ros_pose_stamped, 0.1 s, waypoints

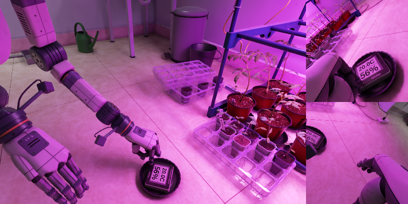R 262 -1 185, 0 0 -100, 100 0 0, 96, tips 15 -12 123, 21 106 124, 4 106 125, -13 107 122, -28 104 102. L 374 218 40, 26 -2 -97, -94 -22 -24, 0, tips 21 -44 80, 17 -47 124, 6 -43 74, -10 -40 66, -22 -39 60. Camera 544 -114 558, -36 73 -58, 89 45 1
right_pose: {position: {x: 0.2623, y: -0.0012, z: 0.1854}, orientation: {x: -0.707, y: -0.708, z: 0.000, w: 0.000}}
right_gripper: {position: 0.0960}
right_thumb: {thumb_x: 0.0150, thumb_y: -0.0120, thumb_z: 0.1231}
right_index: {index_x: 0.0211, index_y: 0.1056, index_z: 0.1242}
right_middle: {middle_x: 0.0040, middle_y: 0.1063, middle_z: 0.1253}
right_ring: {ring_x: -0.0125, ring_y: 0.1067, ring_z: 0.1216}
right_little: {little_x: -0.0281, little_y: 0.1044, little_z: 0.1022}
left_pose: {position: {x: 0.3738, y: 0.2184, z: 0.0397}, orientation: {x: -0.773, y: 0.621, z: -0.108, w: 0.071}}
left_gripper: {position: 0.0000}
left_thumb: {thumb_x: 0.0209, thumb_y: -0.0439, thumb_z: 0.0804}
left_index: {index_x: 0.0173, index_y: -0.0469, index_z: 0.1242}
left_middle: {middle_x: 0.0061, middle_y: -0.0432, middle_z: 0.0741}
left_ring: {ring_x: -0.0102, ring_y: -0.0400, ring_z: 0.0664}
left_little: {little_x: -0.0221, little_y: -0.0386, little_z: 0.0600}

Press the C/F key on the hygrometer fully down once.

right_pose: {position: {x: 0.2623, y: -0.0011, z: 0.1854}, orientation: {x: -0.707, y: -0.708, z: 0.000, w: 0.000}}
left_pose: {position: {x: 0.3737, y: 0.2191, z: 0.0362}, orientation: {x: -0.774, y: 0.621, z: -0.106, w: 0.068}}
left_thumb: {thumb_x: 0.0215, thumb_y: -0.0446, thumb_z: 0.0804}
left_index: {index_x: 0.0169, index_y: -0.0474, index_z: 0.1242}
left_middle: {middle_x: 0.0061, middle_y: -0.0432, middle_z: 0.0740}
left_ring: {ring_x: -0.0102, ring_y: -0.0400, ring_z: 0.0662}
left_little: {little_x: -0.0219, little_y: -0.0382, little_z: 0.0600}
